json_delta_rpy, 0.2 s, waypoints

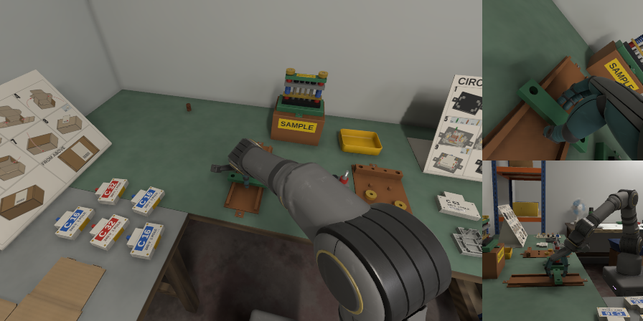R 481 263 827, 0 0 -100, 100 0 0, 39, tips 13 13 104, 18 65 105, 3 65 105. Base. Camera 20 178 1345, 71 17 -69, 23 -97 0

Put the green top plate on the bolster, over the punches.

{"arm": {"position": {"x": -0.1, "y": -0.2, "z": 0.7}, "grip": 0.42, "thumb": {"thumb_x": 0.0, "thumb_y": 5.0, "thumb_z": 0.0}, "index": {"index_x": 0.0, "index_y": -5.0, "index_z": 0.0}, "middle": {"middle_x": 0.0, "middle_y": -5.0, "middle_z": 0.0}}, "base": {"forward": -0.1, "left": 0.0, "turn_left": 0.0}}
